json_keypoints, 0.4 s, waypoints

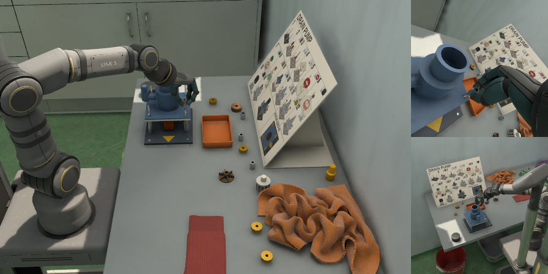R 372 247 120, 5 5 -100, 86 50 7, 7, tips 13 29 104, 18 50 105, 4 47 104. Base. Camera 410 -754 809, 1 77 -63, 100 -3 -1
{"arm": {"points": [366.2, 240.6, 239.9, 360.4, 240.2, 119.3, 383.6, 253.8, 121.1], "thumb": [13.0, 29.2, 103.9], "index": [18.3, 50.3, 105.4], "middle": [3.6, 47.0, 103.7]}, "base": [0.0, 0.0, 0.000]}

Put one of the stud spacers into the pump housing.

{"arm": {"points": [366.3, 240.5, 213.0, 363.4, 241.8, 92.6, 380.6, 251.9, 94.0], "thumb": [15.0, 36.8, 101.6], "index": [17.4, 41.1, 102.3], "middle": [3.6, 47.0, 103.2]}}
